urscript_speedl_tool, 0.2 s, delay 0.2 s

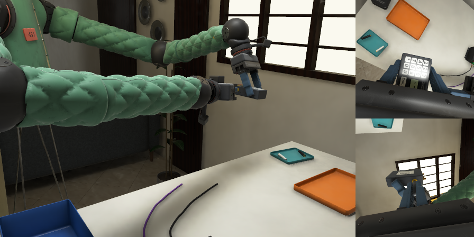R 175 206 1010, 61 12 79, -80 9 60, 8. L 253 213 1033, 30 88 -37, -61 -13 -78, 65. Camera 1283, 1 29 96, 100 -2 0

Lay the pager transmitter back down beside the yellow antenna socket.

speedl(in_tool([0.003, 0.000, 0.000, -0.01, -0.01, -0.03]), a=5) # right
rq_move(255) # right
speedl(in_tool([0.000, 0.000, 0.000, 0.00, 0.00, 0.00]), a=5) # left
rq_move(128) # left
